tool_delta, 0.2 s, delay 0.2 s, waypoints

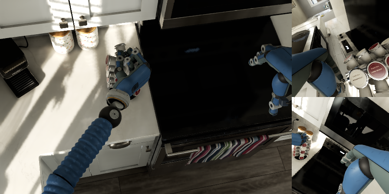R 468 1031 504, 0 100 0, -20 0 98, 154, tips 26 -17 196, 37 167 199, 7 168 200, -22 168 194. L 8 1256 735, -30 16 94, -95 5 -32, 2, tips 25 -54 197, 29 -93 200, 11 -71 102, -19 -69 90. Camera 1603, 6 92 40, 100 -7 0

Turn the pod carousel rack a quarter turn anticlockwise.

R500500500500500500500 L503499501461498494498t504489497i503513496m500499499r500501500
